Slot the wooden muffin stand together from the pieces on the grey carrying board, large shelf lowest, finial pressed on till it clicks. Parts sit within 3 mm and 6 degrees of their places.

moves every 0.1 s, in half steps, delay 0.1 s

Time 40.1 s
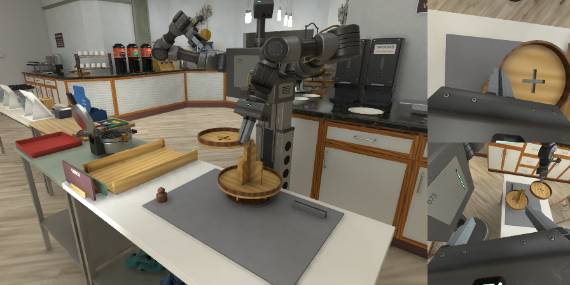C520 R494507591558562446453471417110e423504668 L522573447467590472435499576004e603502474

L575500555
L581520558e581516510
L579526558502500502500
L566526549
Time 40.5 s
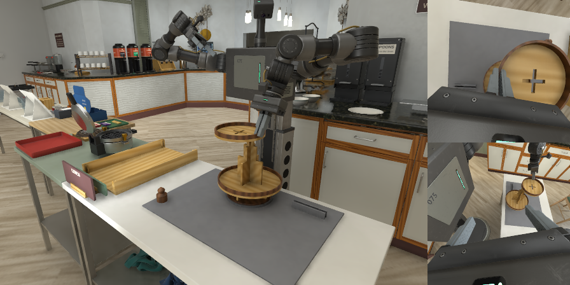C520 R494507591558562446453471417110e423504668 L537573459466590473435499576004e618503476

L550522538
L527514523
L510508510
L502504504
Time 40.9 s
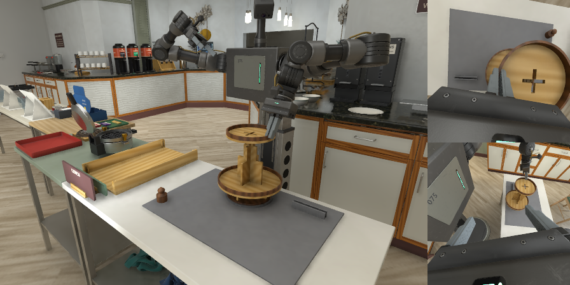C520 R494507591558562446453471417110e423504668 L546577465466590474435498576004e629508478

hold
L502498502
hold
hold
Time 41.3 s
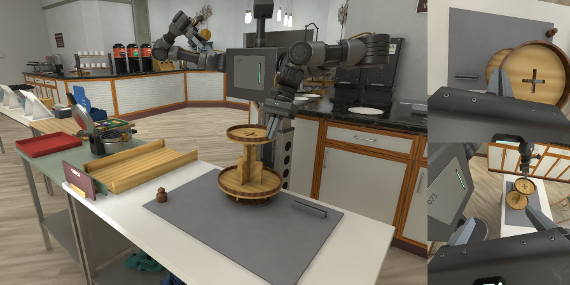C520 R494507591558562446453471417110e423504668 L546577465466590474435498576004e629508478

L500504500
L500508500
L500512500
L500512500
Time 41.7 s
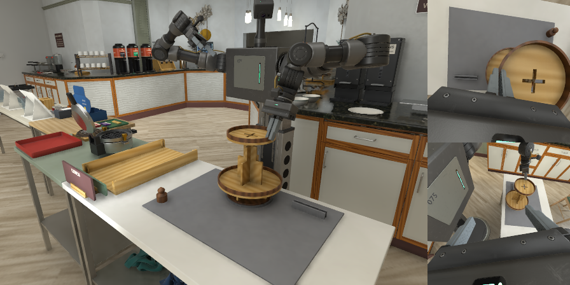C520 R494507591558562446453471417110e423504668 L546579465466590474435498576004e629508478

L500514502
L500512502
L500510502
L500506500
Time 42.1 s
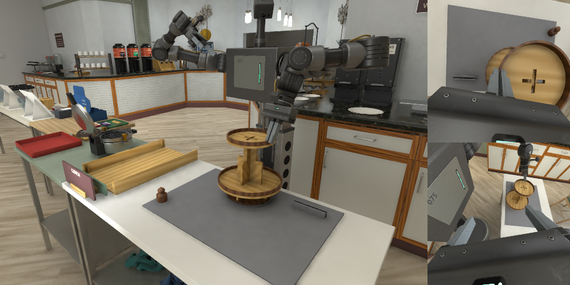C520 R494507591558562446453471417110e423504668 L546582465466590474435498576004e629510478

hold
hold
L500500502
hold
hold
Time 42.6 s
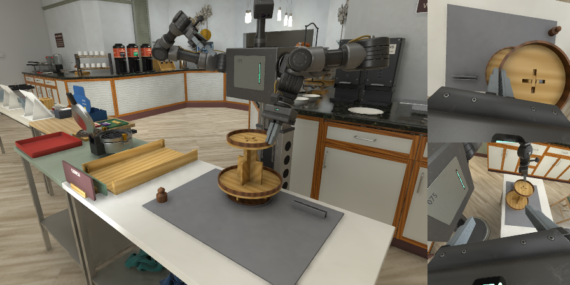C520 R494507591558562446453471417110e423504668 L546582465466590474435498576004e629510478

L500502500
L500506500
L500514502
L500520502
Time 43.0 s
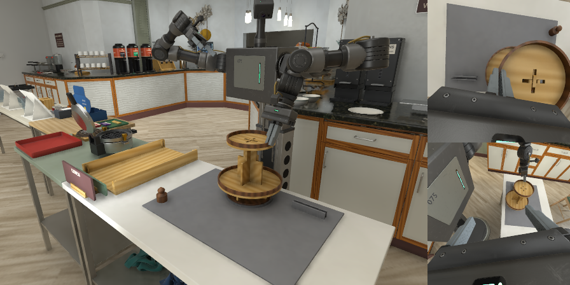C520 R494507591558562446453471417110e423504668 L546584465466590474435498576004e629510477

L500528502
L500536500
L500544500
L500548500
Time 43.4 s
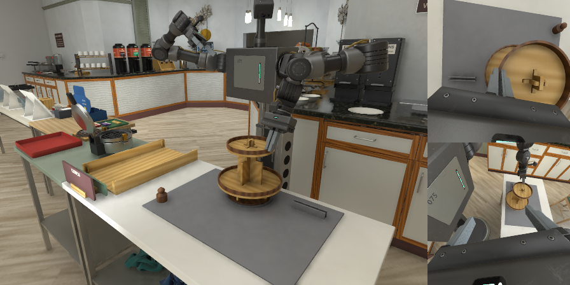C520 R494507591558562446453471417110e423504668 L546590465466590474435498576004e628513477

L502544502e498512498
L502534502
L500520500
L500510502
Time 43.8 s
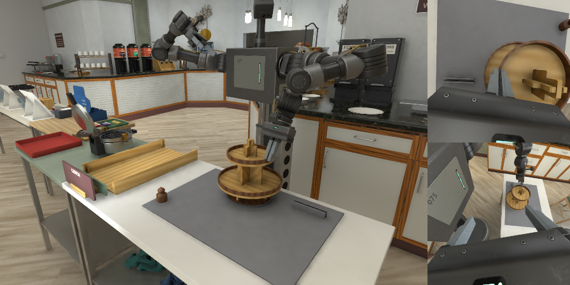C520 R494507591558562446453471417110e423504668 L546599465466590474435498576004e627516476

L500502502
hold
hold
L500500500500500500521
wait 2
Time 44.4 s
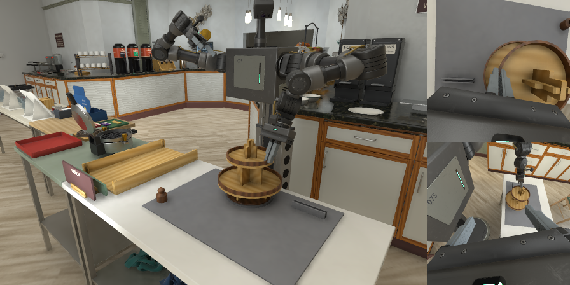C520 R494507591558562446453471417110e423504668 L546600465466590474435498576004e627516476

hold
hold
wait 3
L504488504
L508476508
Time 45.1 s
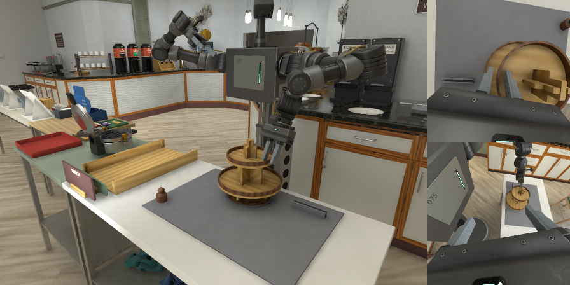C520 R494507591558562446453471417110e423504668 L546600465466590474435498576025e627516476

L506458510
L496450508500502500505
L466450498
L435460487500504500508
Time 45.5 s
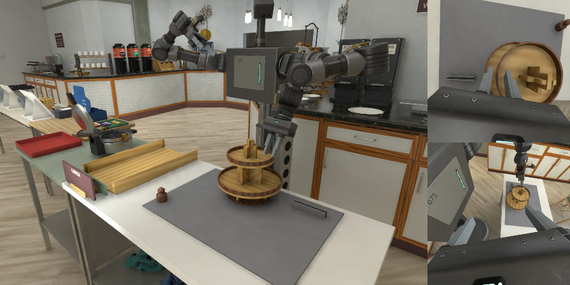C520 R494507591558562446453471417110e423504668 L547592467466590474436498576028e629514477

L409470478498504500500e417464484
L397482477498504502505e403468486
L393500487498504502500
L398520501498506502505
